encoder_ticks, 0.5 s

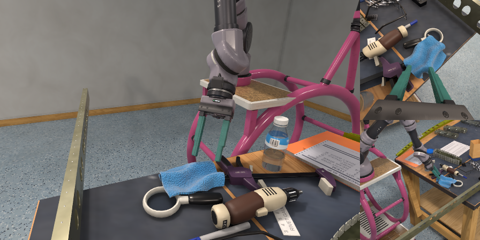R joints -41 38 16 128 -153 27 -37, 573 349 951, 40 39 -83, 70 -72 0, 46. Camera 801 745 1231, -34 -85 -39, -93 37 1
1586,2476,2224,3507,313,2352,1630,46

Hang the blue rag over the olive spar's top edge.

1593,2513,2231,3489,290,2375,1630,0
